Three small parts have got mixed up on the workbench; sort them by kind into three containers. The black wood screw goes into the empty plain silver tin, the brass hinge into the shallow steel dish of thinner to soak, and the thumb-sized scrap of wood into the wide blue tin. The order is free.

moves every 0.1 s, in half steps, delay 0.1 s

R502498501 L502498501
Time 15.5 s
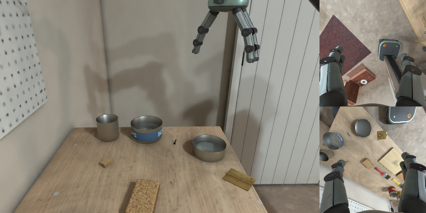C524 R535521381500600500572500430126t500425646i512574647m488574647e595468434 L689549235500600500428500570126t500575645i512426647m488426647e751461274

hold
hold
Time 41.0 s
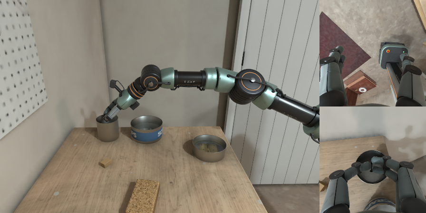C524 R448589434427567513511493599001t500488629i512506631m488507631e570558424 L689613235500600500428500570126t500575645i512426647m488426647e751525274

R502494501t500489501i500513500m500512500
R502494501t500483501i500520500m500519500
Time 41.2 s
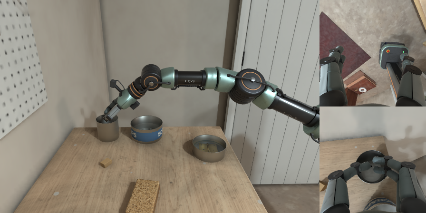C524 R448589434427567513511493599006t500486629i512509631m488509631e571557425 L689613235500600500428500570126t500575645i512426647m488426647e751525274

R503492499i500517500m500517500
R504480495502502501500i500512499m500513500
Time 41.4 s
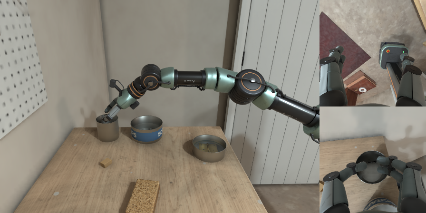C524 R448589434427567513511492599027t500476630i512520631m488520631e570558424 L689613235500600500428500570126t500575645i512426647m488426647e751525274

R508468488504502502500m500506500
R516472461502504501500i500503500
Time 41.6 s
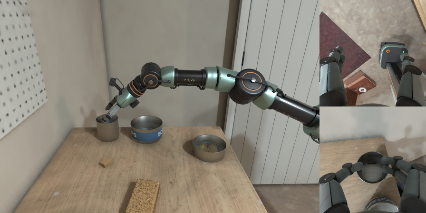C524 R448587434427567514512492599039t500471630i512527631m488527631e570557423 L689613235500600500428500570126t500575645i512426647m488426647e751525274

R524480434498508499500
R528488416497512497500t500500499
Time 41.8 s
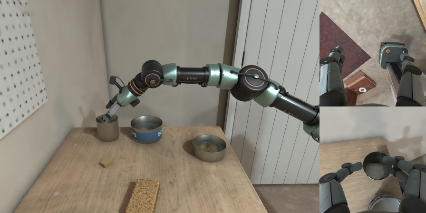C524 R450584428427567516513491599041t500470630i512528630m488529631e572554423 L689613235500600500428500570126t500575645i512426647m488426647e751525274

R529496408496514494500
R530502401494516493500
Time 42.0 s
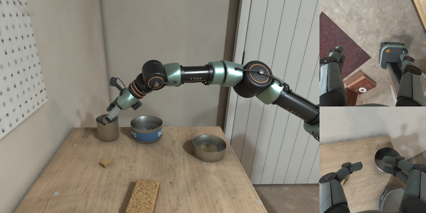C524 R453583419429568519518492598042t500470630i512529631m488529631e573550421 L689613235500600500428500570126t500575645i512426647m488426647e751525274

R530508401494516493500
R529516408496516494500
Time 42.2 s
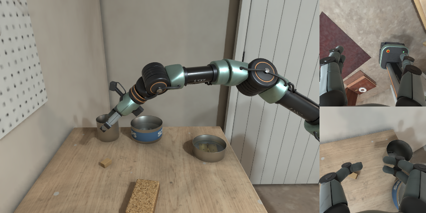C524 R456584408432570521524494597041t500470629i512529631m488529631e573547416 L689613234500600500428500570126t500575645i512426647m488426647e751525274

R528528411496516494500
R523542425499514493500
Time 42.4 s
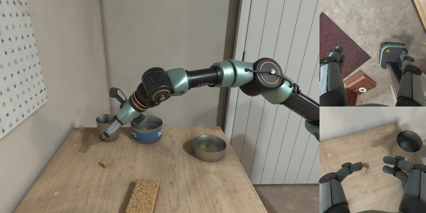C524 R459587398435572525530494595041t500470629i512529631m488529631e573545409 L689613235500600500428500570126t500575645i512426647m488426647e751525274

R517550448501512494500
R511546472503508495500
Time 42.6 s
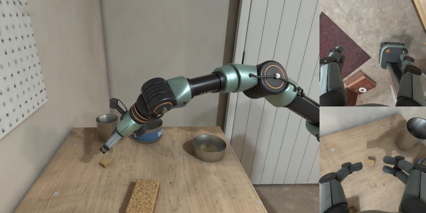C524 R461592390438573528535493593041t500470629i512529631m488529631e573545402 L689613234500600500428500570126t500575645i512426647m488426647e751525274

R505534489503504497500
R503516499501502498500
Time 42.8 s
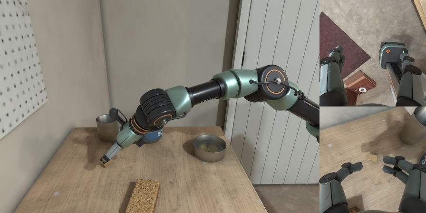C524 R462597388440574531537491592041t500470629i512529631m488529631e572547398 L689613234500600500428500570126t500575645i512426647m488426647e751525274

hold
hold
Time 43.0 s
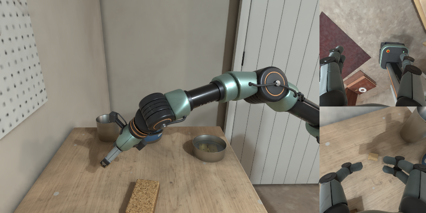C524 R462599388441574531538491592041t500470629i512529631m488529631e571548397 L689613235500600500428500570126t500575645i512426647m488426647e751525274

R495506506
R484516510
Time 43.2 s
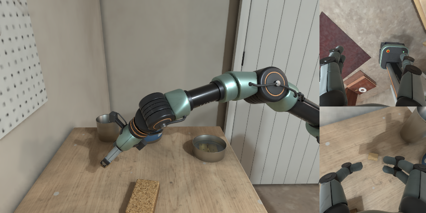C524 R462599388441574531538491592041t500470629i512529631m488529631e571548397 L689613235500600500428500570126t500575645i512426647m488426647e751525274

R473530516
R469536519
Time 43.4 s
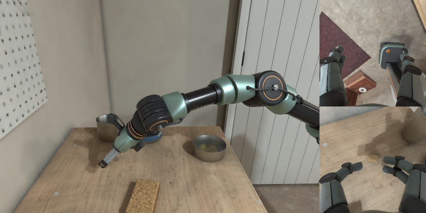C524 R459601389441575531538491592041t500470629i512529631m488529631e570550396 L689613235500600500428500570126t500575645i512426647m488426647e751525274

R475532517
R484524510
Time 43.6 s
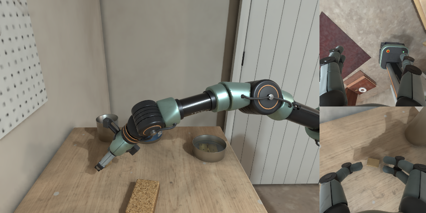C524 R456606391441575531538491592041t500470629i512529631m488529631e567555395 L689613234500600500428500570126t500575645i512426647m488426647e751525274

R492516507
R497512505
